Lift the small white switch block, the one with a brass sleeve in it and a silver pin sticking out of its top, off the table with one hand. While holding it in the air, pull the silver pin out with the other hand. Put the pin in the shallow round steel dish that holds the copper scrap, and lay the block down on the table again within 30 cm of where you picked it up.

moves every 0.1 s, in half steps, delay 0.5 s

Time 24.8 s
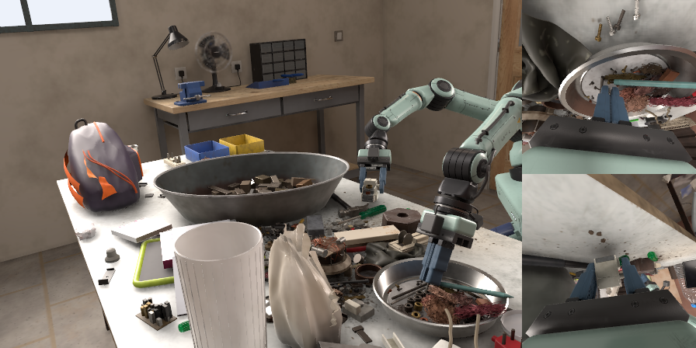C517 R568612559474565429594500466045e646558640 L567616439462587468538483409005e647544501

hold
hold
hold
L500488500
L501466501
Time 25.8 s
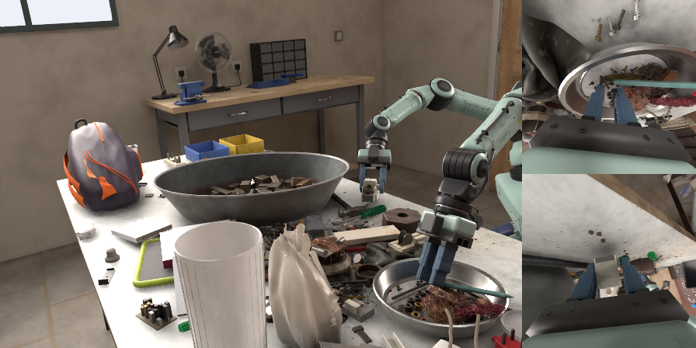C517 R568612559474565429594500466045e646558640 L567616439462587468538483409023e646545501

L516414513
L510442510
L506468506
hold
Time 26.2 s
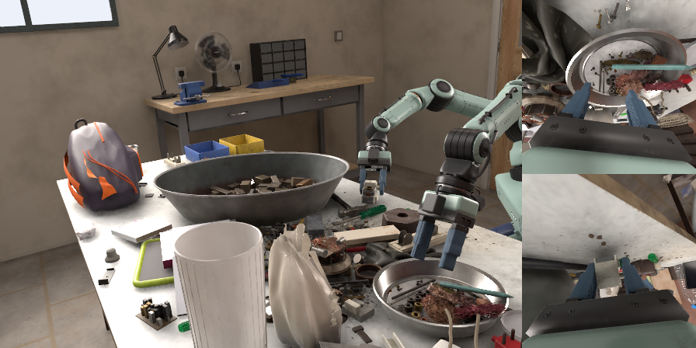C517 R568615559474565428594500466045e645560640 L568602440462587468538483409063e650538504

hold
hold
R500504500500500500519
hold
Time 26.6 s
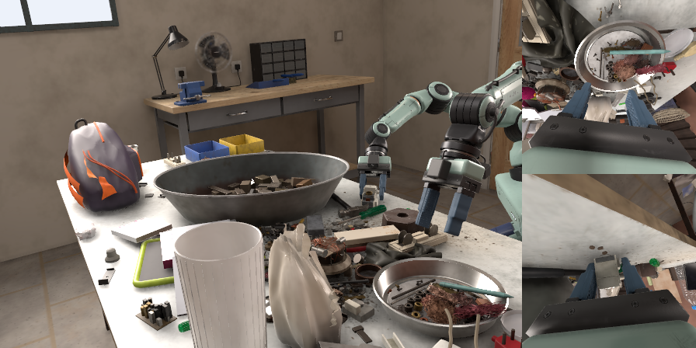C517 R568617558474564428594500466045e644561641 L571589442462587468538483409063e652535507

hold
hold
R501496504
R509482520
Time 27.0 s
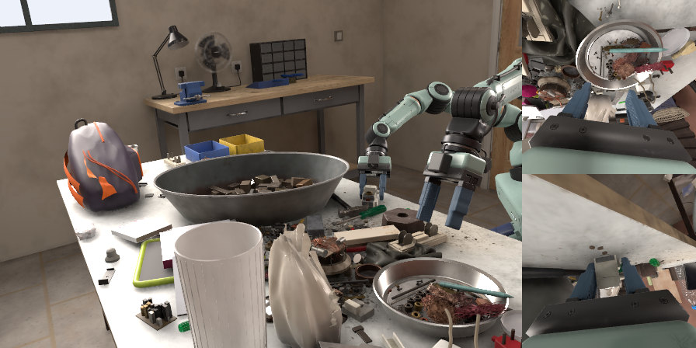C517 R568617558474564428594500466045e644561641 L571587442462587468538483409063e652535507

R515460539
R520430559
R525404569
R523384565
R520378556
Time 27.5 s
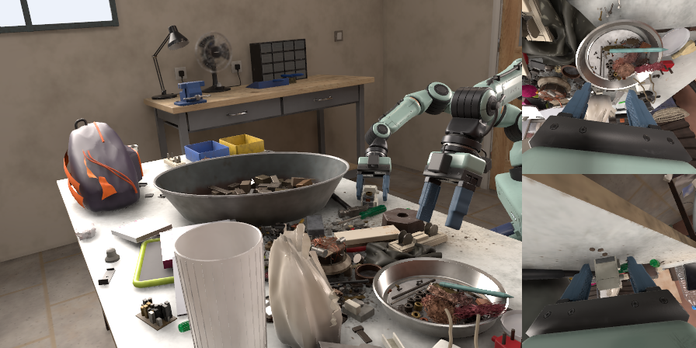C517 R568618558474564428594500466064e644561641 L571587442462587468538483409063e652535507

R516392541
R510414530
R506448517
R503472508
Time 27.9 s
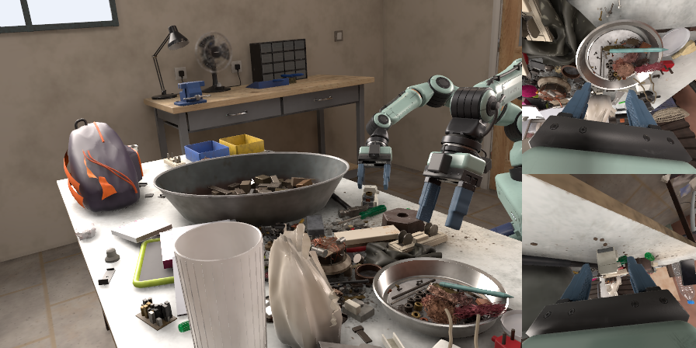C517 R571607567473564428594500465064e650552649 L571587442462587468538483409063e652535507

hold
hold
hold
hold
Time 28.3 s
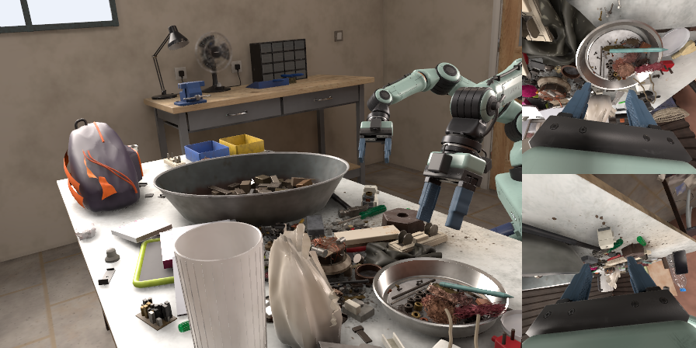C517 R574592574473564428594500465064e655546651 L571587442462587468538483409063e652535507

hold
hold
hold
hold
